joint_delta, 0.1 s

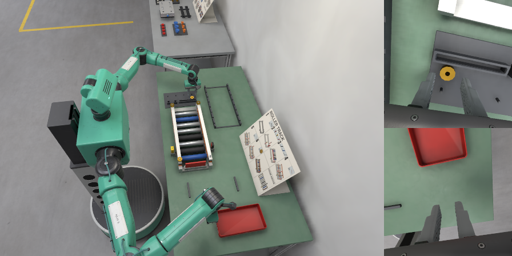R joints 91 80 -81 109 -86 99 -149, 488 -478 189, 0 0 -100, -2 -100 0, 22. L joints 80 66 -86 95 85 -85 -60, 581 443 58, 0 0 -100, -100 -1 0, 40. Torso joints 612. Base. Camera 312 -827 1350, 13 59 -80, 98 -18 3

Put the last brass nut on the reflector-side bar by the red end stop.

R502500501499501502500500 L479496496494489523499500 B500500500
